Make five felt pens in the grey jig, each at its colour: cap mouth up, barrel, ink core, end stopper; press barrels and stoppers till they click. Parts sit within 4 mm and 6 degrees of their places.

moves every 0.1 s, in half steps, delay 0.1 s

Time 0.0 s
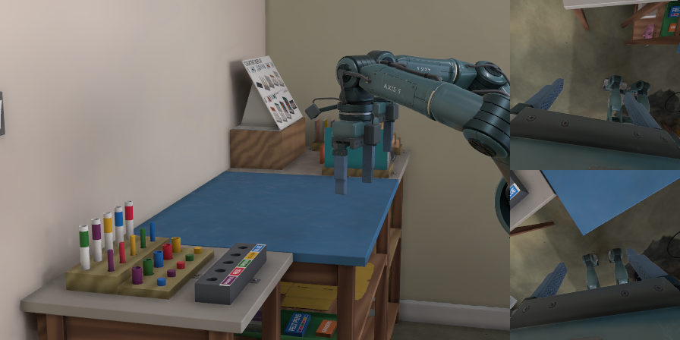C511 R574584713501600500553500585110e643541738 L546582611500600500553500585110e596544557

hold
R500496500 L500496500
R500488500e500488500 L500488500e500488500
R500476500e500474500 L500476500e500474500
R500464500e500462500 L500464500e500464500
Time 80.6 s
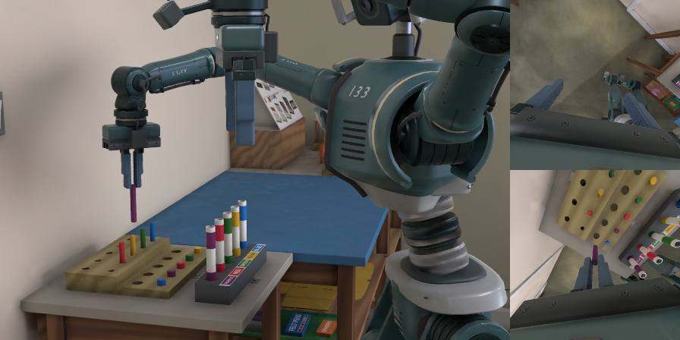C511 R438587645500600500587501550011e493523694 L495537481500600500487500599110e567499470

R609476470
R612486468e534486527
R612500468
R607510471
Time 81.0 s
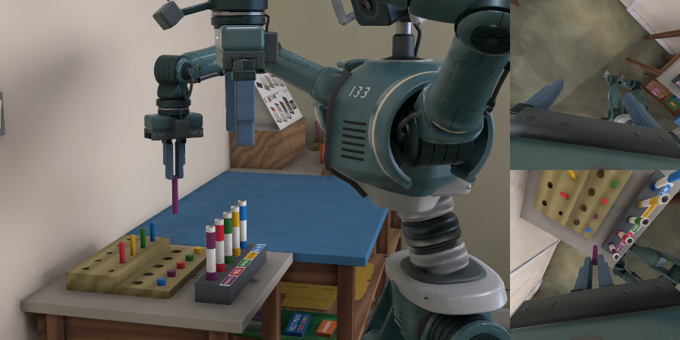C511 R461582639499600500587501550011e501520701 L495538481500600500487500599110e567499469

R582520476
R553524484
R525518493
hold
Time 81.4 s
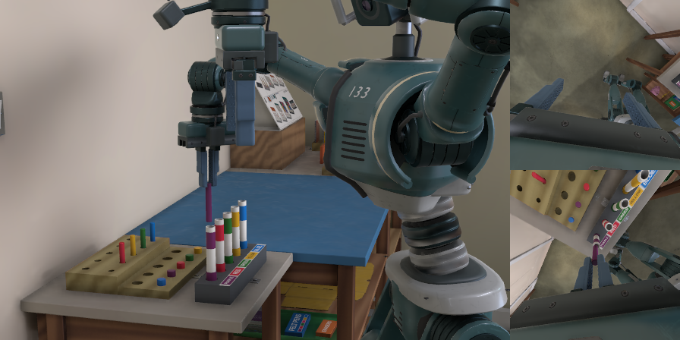C511 R476586635500600500587500550011e504521704 L495537481500600500487500599110e567499470

hold
hold
R498506499
R498514499
R498528499
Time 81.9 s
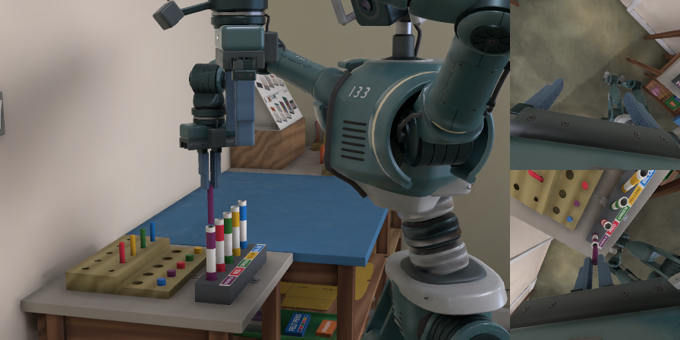C511 R477586635500600500587500550011e504521704 L495537481500600500487500599110e567499470

R498544499
R500564500e487516494
R500576500
R500566500
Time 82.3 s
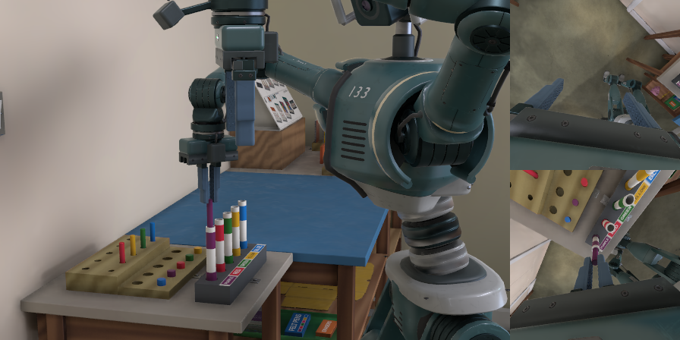C511 R476596635501600500587500550011e502524703 L495537481500600500487500599110e567499470

R500546500
R500522500500500500500
hold
R500500500
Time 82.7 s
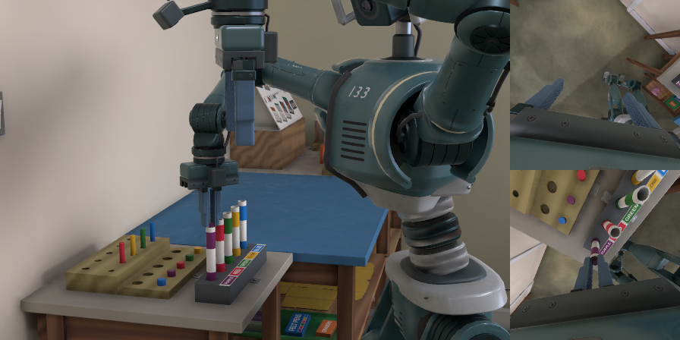C511 R476606635501600500587500550011e500528702 L495537481500600500487500599110e567499470

R500500500
R500500500500500500510
R500500500500500500508
hold
hold
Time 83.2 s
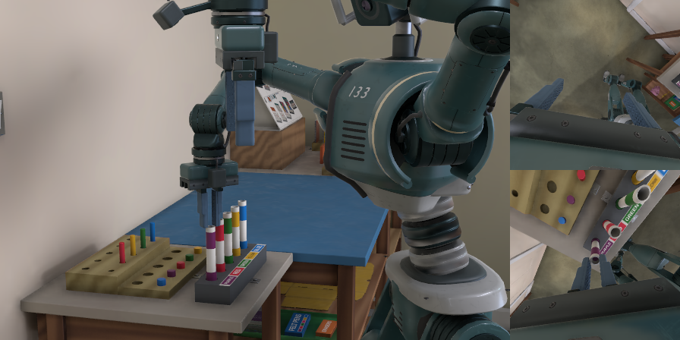C511 R476606635501600500587500550020e499528702 L495537481500600500487500599110e567499470

hold
hold
R485486510500500500507
R465476521
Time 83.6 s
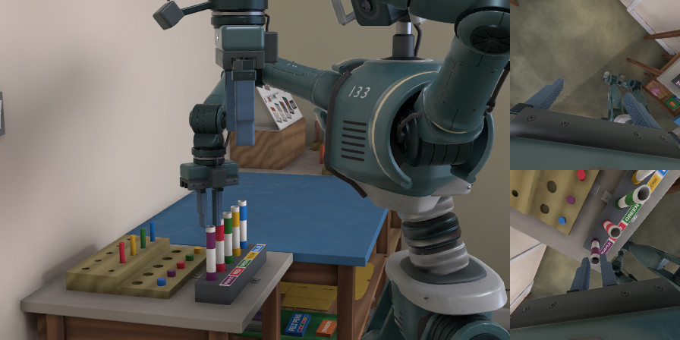C511 R476606635501600500587500550019e499528702 L495537481500600500487500599110e567499470

R440484532
R422502544
R412514549e495506496
R412522551e488506490
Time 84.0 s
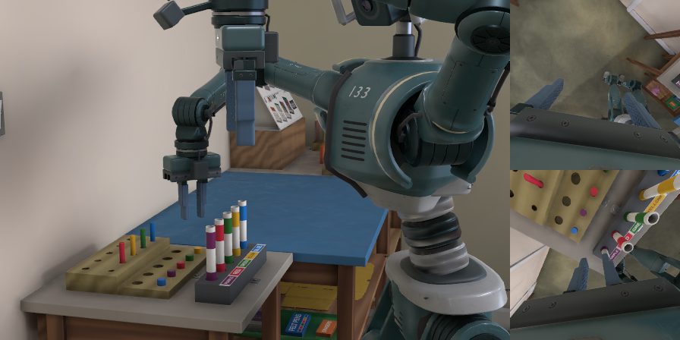C511 R465603641501600500587500550026e501528704 L495537481500600500487500599110e567499470

R412526549
R415530548
R415532548
R417536547
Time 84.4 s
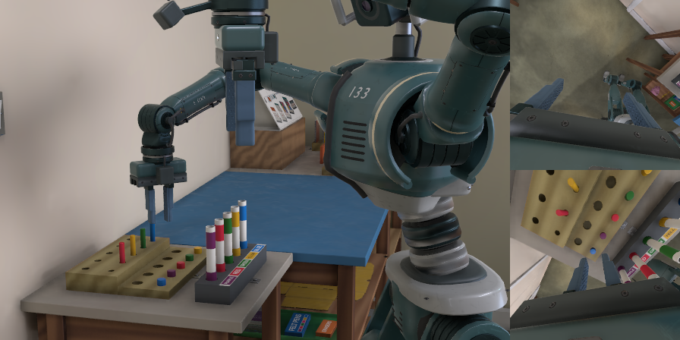C511 R447609651501600499587499550026e498531701 L495537481500600500487500599110e567500470

R421540543
R425542541
R445540530
R468532518
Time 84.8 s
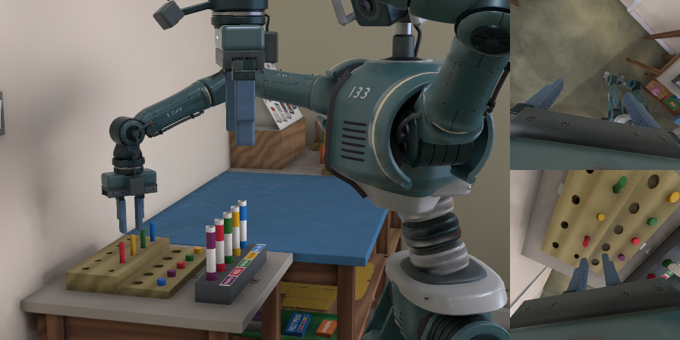C511 R430617661501600499587499550026e491537695 L495537481500600500487500599110e567500470

R486516506
hold
R500500500
hold
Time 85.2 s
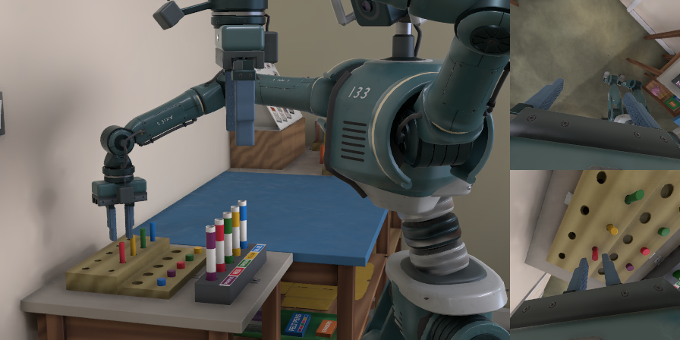C511 R426621663501600499587500550026e489540692 L495537481500600500487500599110e567500470

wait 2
R501510498
R501520498
R502520501
R500512500500500500482
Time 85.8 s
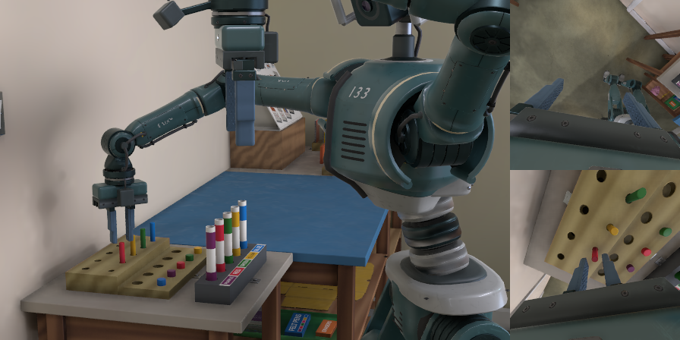C511 R426623663501600499587500550026e489540692 L495537481500600500487500599110e567500470

R500504500
R500498500
hold
hold
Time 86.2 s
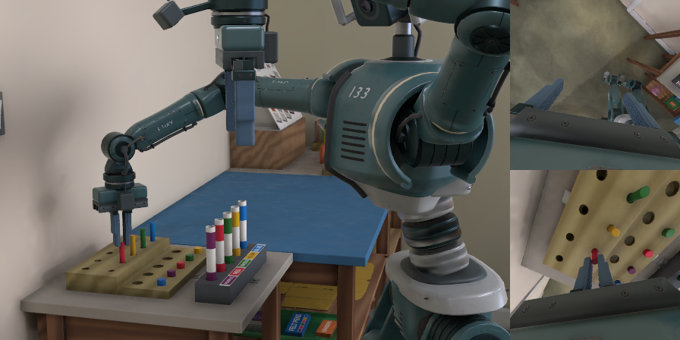C511 R426624663501600499587500550012e489541692 L495537481500600500487500599110e567500470

hold
R500500500500500500496
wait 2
R500470500
R500438500e507466506
R502406499
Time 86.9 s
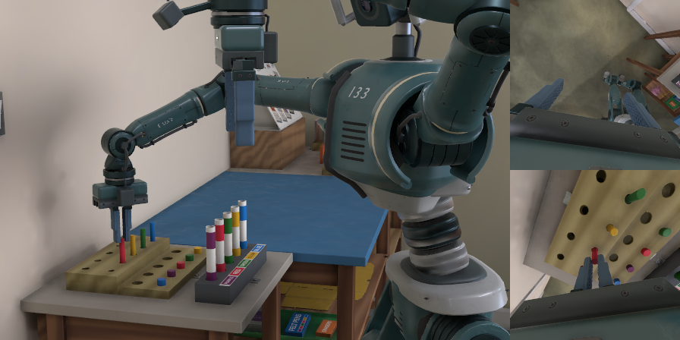C511 R426620663501600499587500550011e489540693 L495537481500600500487500599110e567500470

R509394498
R524390495
R545398488
R568416482
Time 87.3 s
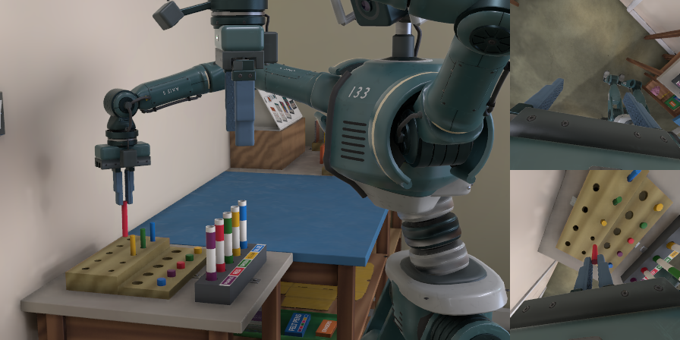C511 R429598662500600499587500550011e493530696 L495538481500600500487500599110e567499470

R586432477e549470539
R600450473e553478541
R607464471
R611478470
